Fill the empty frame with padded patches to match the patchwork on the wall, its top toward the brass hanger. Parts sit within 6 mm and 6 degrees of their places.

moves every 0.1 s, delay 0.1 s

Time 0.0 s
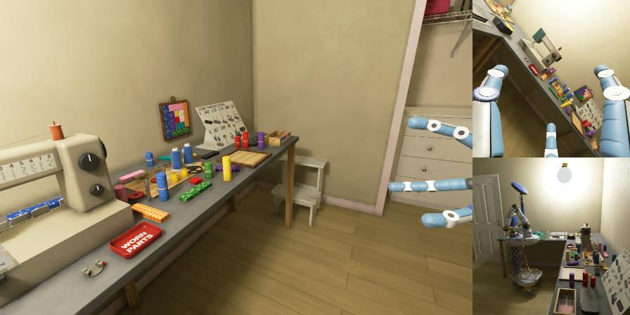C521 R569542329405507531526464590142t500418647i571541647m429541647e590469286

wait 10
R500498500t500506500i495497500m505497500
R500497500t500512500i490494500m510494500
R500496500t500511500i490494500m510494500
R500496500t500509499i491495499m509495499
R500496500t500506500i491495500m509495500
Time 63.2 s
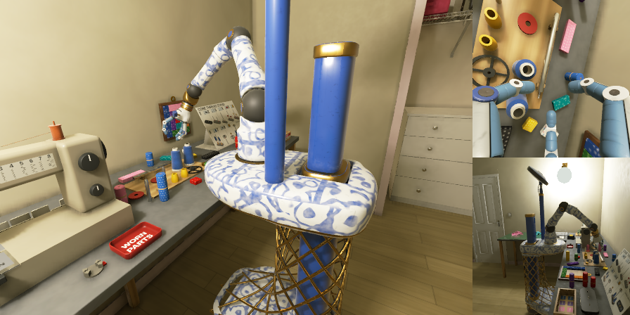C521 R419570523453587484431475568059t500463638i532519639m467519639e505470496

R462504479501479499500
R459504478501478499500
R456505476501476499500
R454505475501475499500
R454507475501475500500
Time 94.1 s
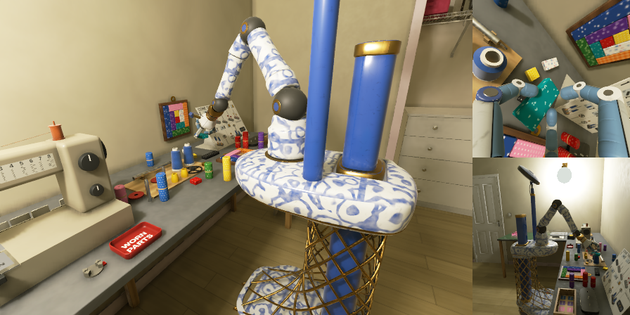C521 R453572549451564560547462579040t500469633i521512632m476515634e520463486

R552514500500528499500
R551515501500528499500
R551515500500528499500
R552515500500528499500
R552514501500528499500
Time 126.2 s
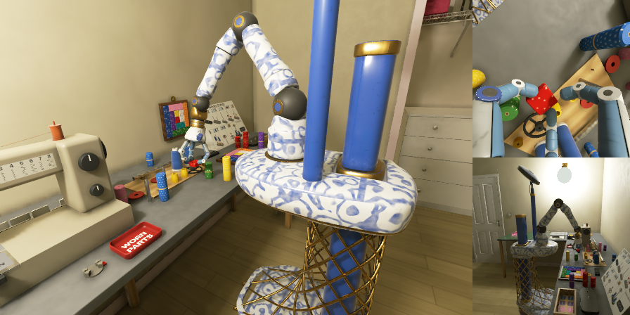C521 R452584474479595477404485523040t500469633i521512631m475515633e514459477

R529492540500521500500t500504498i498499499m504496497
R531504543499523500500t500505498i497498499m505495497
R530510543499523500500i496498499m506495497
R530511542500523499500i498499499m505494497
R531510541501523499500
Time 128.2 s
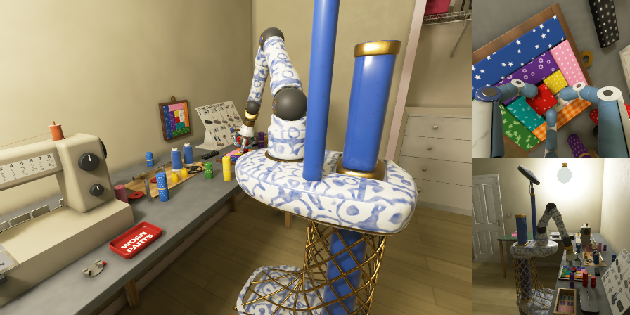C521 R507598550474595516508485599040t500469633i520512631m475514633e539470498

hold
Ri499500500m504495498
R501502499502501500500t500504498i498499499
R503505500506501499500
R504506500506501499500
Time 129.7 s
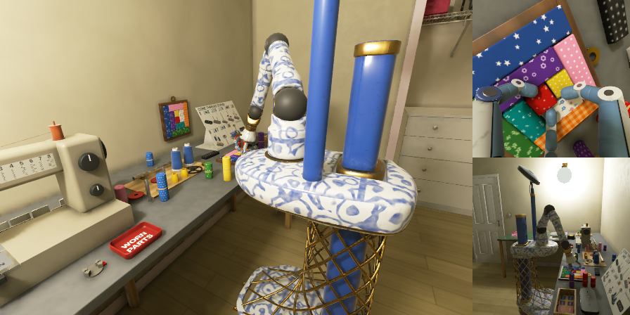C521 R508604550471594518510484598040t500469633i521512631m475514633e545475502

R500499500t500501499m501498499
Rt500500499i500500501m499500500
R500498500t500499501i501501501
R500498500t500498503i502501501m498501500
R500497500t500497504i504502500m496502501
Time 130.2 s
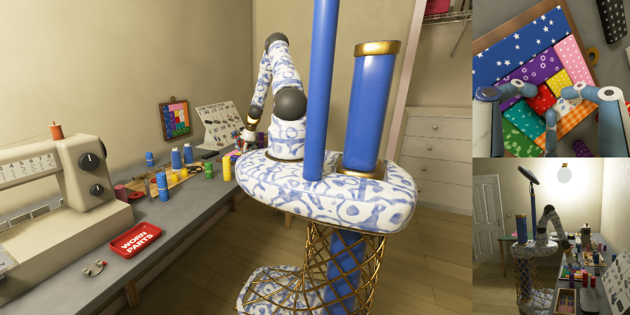C521 R508603550471594518510484598041t500468633i521512632m475514633e545474502

R500496500t500496504i508505504m495503503
R500494500t500499500
R501492500t500500499
R505487497t500500499
R510482494
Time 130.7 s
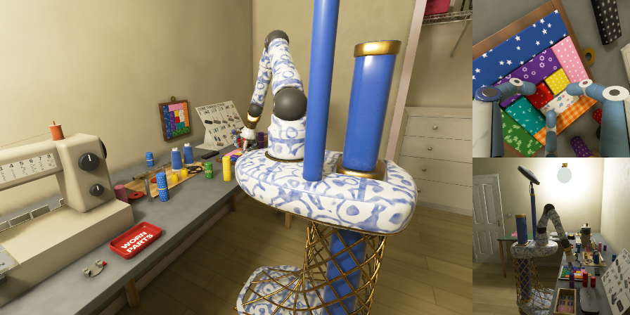C521 R508600550471594518510484598053t500466636i529517636m470517636e545472500

R515481490
R517483489
R511490493
R504496498
hold
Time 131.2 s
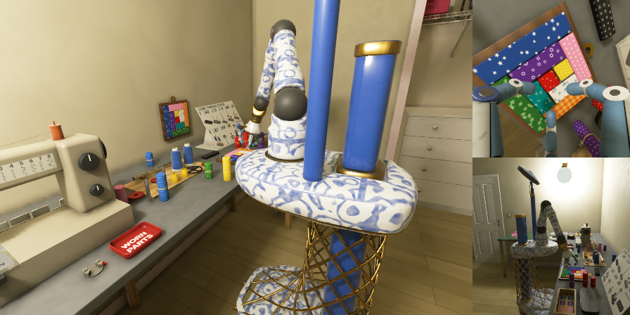C521 R515592546471594519510484598054t500465636i530517636m470517636e549465493

R500500500
hold
hold
R500487500t500497504i505503506m496503506
R500473500t500492510i510505511m493504509
R500462500t500489509i511506509m491505509
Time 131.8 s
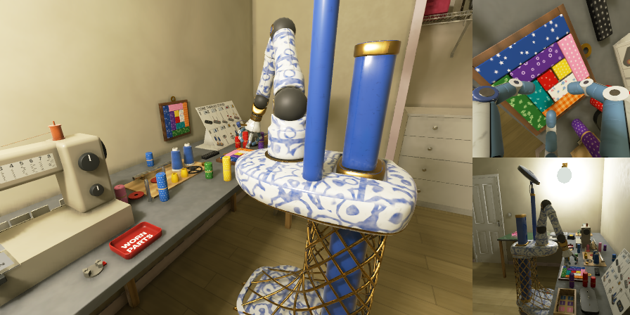C521 R515589546471594518510484598059t500463638i532519639m467519639e549464492

R499459500m493504506
R500471500i503502502
R500488500m498501501
R500498501
Rt500499501
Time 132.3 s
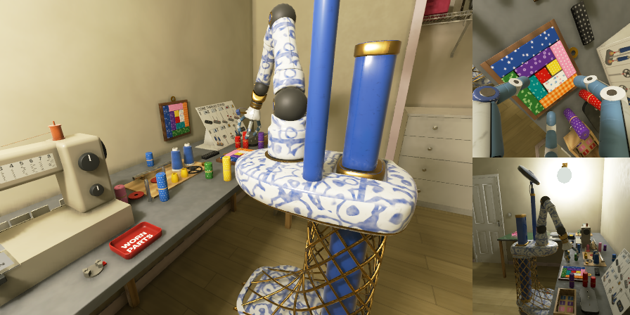C521 R515575546471594518510484598079t500453646i542524647m459524647e546455481

hold
hold
hold
hold
hold
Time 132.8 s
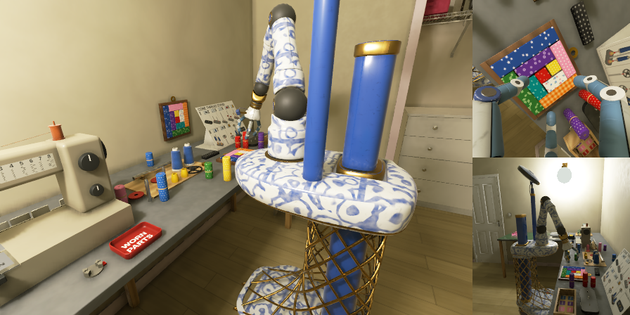C521 R515575546471594518510484598080t500452647i542524647m459524647e546455482

hold
hold
hold
hold
hold
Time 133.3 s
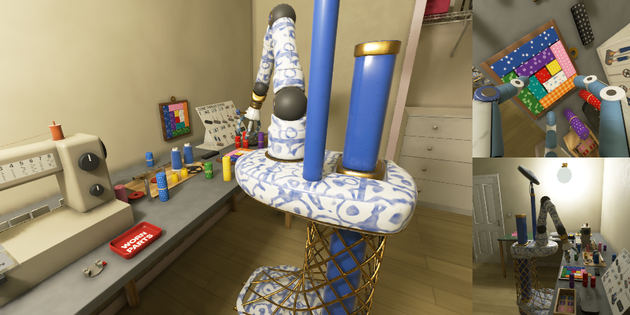C521 R515575546471594518510484598080t500452647i542524647m459524647e546455482

done
